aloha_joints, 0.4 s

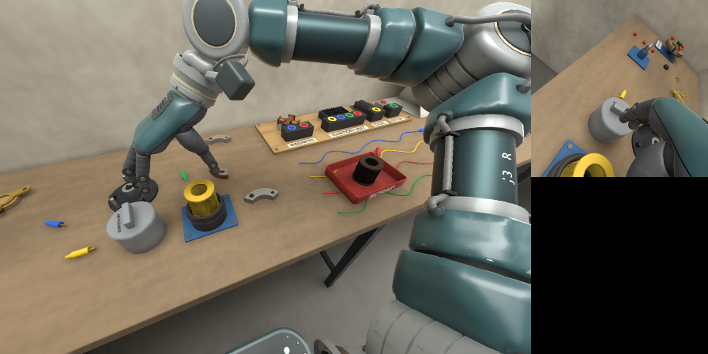R joints 126 40 -98 111 138 -61 -29, 384 28 128, 0 1 -100, -10 100 1, 96, tips 15 -10 123, 21 104 124, 4 105 125, -13 104 122, -28 103 103. Torso joints 448. Base. Head -20 45. Camera 128 -31 352, 66 -24 -71, -34 -94 0
[2.193, 0.694, -1.708, 1.933, 2.405, -1.067, -0.507, 1.00, 0.015, -0.010, 0.123, 0.021, 0.104, 0.124, 0.004, 0.105, 0.125, -0.013, 0.104, 0.122, -0.028, 0.103, 0.103, 0.448, 0.000, 0.000, 0.000, -0.350, 0.784]

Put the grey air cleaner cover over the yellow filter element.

[1.931, 0.295, -1.473, 1.518, 2.525, -1.555, -1.198, 1.00, 0.015, -0.012, 0.123, 0.021, 0.106, 0.124, 0.004, 0.107, 0.125, -0.013, 0.107, 0.122, -0.028, 0.105, 0.103, 0.449, 0.000, 0.000, 0.001, -0.349, 0.784]
